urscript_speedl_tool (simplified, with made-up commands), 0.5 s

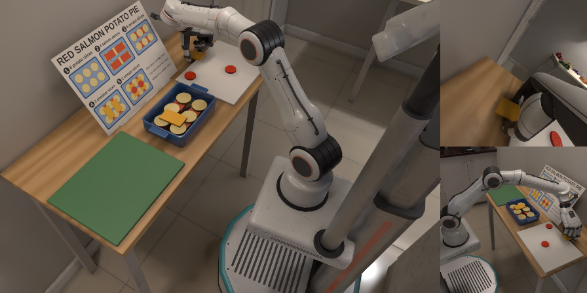R -82 887 1234, 1 100 1, 53 -1 85, 34, tips 22 28 177, 22 105 178, 9 61 106, -14 57 94, -30 55 85. Base. Camera 909, 2 77 63, 100 -3 0

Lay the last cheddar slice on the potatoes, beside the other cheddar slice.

speedl(in_tool([0.000, 0.000, 0.000, 0.00, 0.00, 0.00]), a=5)
rq_move(232)
set_thumb([0.001, 0.019, 0.000])
set_index([0.000, -0.023, 0.000])
set_middle([0.000, 0.000, 0.000])
set_ring([0.000, 0.000, 0.000])
set_little([0.000, 0.000, 0.000])
set_base([0.000, 0.000, 0.000])
